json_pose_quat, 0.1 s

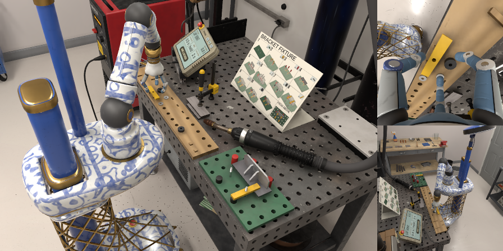R 355 366 56, -1 -1 -100, 100 -2 -1, 67, tips 0 -41 147, 36 21 146, -36 21 147. Base. Camera -161 -922 1031, 36 66 -66, 88 -47 0
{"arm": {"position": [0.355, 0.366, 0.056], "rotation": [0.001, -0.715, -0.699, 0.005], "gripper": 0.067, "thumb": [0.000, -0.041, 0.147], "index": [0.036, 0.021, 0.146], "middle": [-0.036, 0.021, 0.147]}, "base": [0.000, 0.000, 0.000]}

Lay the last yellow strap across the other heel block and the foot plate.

{"arm": {"position": [0.354, 0.366, 0.044], "gripper": 0.058, "thumb": [0.000, -0.036, 0.147], "index": [0.032, 0.018, 0.146], "middle": [-0.032, 0.019, 0.147]}}
